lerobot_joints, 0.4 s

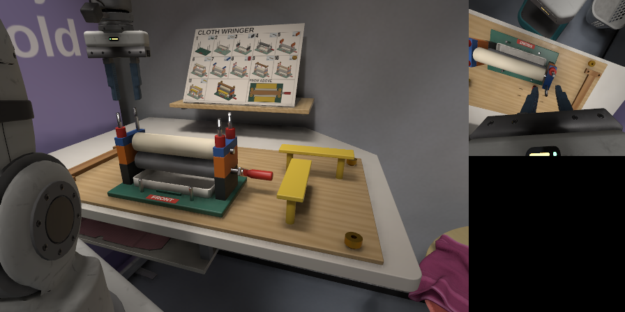R joints -41 0 116 0 64 -1, 352 256 221, 0 1 -100, -67 74 1, 34. Torso joints 380. Camera 41 -282 299, 73 58 -36, 62 -79 -2
{"j1.pos": -41.0, "j2.pos": 0.1, "j3.pos": 115.6, "j4.pos": 0.5, "j5.pos": 64.3, "j6.pos": -1.5, "grip.pos": 31, "t1.pos": 380.2}

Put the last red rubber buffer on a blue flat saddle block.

{"j1.pos": -39.1, "j2.pos": 2.6, "j3.pos": 113.2, "j4.pos": 0.2, "j5.pos": 63.8, "j6.pos": -35.4, "grip.pos": 31, "t1.pos": 380.2}
